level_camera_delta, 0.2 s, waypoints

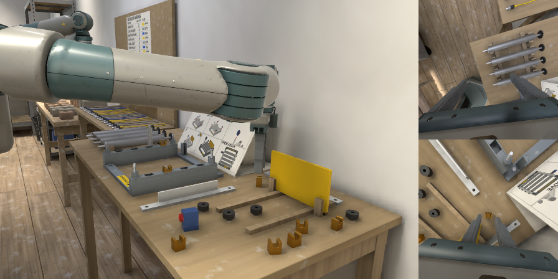R 151 312 928, 0 100 0, 28 0 96, 40. L -497 125 1360, 0 100 0, 91 0 41, 128. Base. Camera 375, 0 24 97, 100 -1 0

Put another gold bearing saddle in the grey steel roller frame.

R499509500499499500500 L500500500 B500500500
